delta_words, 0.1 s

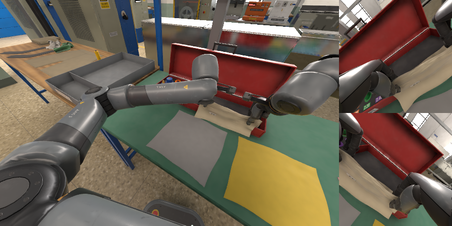R 326 346 301, -1 100 0, 51 1 86, 0, tips 16 34 125, 24 49 124, 6 50 124, -13 42 57. L 170 345 399, 0 100 -1, -50 -1 -87, 0, tips 16 -41 124, 24 -56 125, 6 -55 124, -13 -42 57. Base. Head 14 46. Camera 419, 0 72 70, 100 0 0

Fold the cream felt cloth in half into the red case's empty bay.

R up 6t502520493i499490496m500493496r500500500 L up 6t502484494i499507498m500506497r500500500
